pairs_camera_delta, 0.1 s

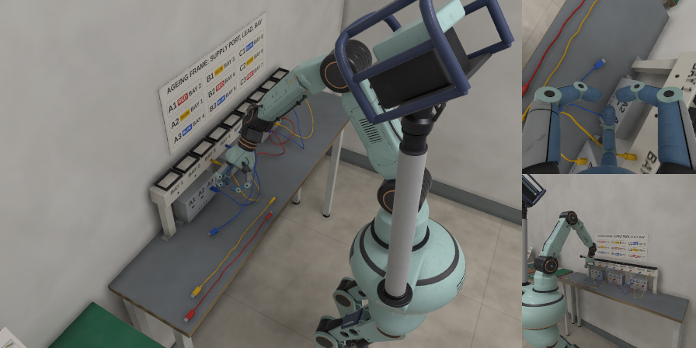R -110 42 1416, -42 83 36, -86 -49 13, 21, tips 0 -19 133, 16 9 133, -16 9 133. Base. Camera 1178, 0 -72 -69

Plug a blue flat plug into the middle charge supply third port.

position x=-15 y=+47 z=+21 rotation rx=+0.5 ry=-4.0 rz=-3.1 grip=+1 thumb thumb_x=+0 thumb_y=+0 thumb_z=-1 index index_x=+0 index_y=+0 index_z=+0 middle middle_x=+0 middle_y=+0 middle_z=+0
